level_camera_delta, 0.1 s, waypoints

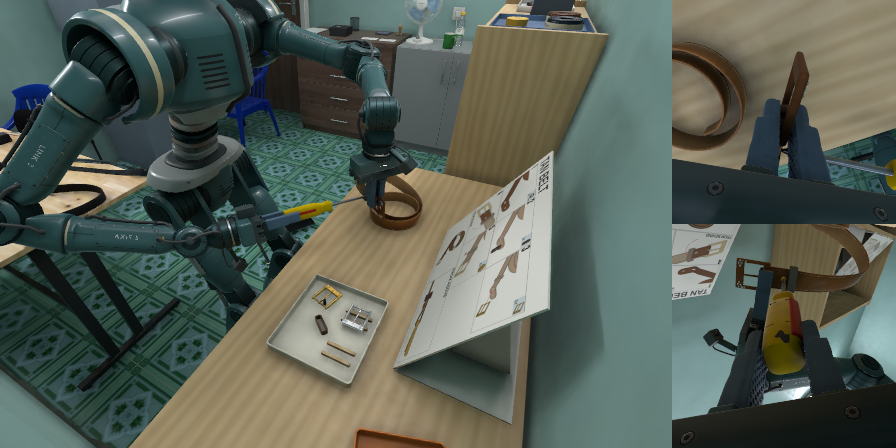R -99 446 582, 91 1 43, -39 39 83, 28. L 87 447 638, 1 100 3, -91 2 -42, 8. Base. Camera 568, 0 63 78, 100 1 0

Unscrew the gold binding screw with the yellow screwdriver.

R502500502476500489474 L497499498499500501492 B500500500
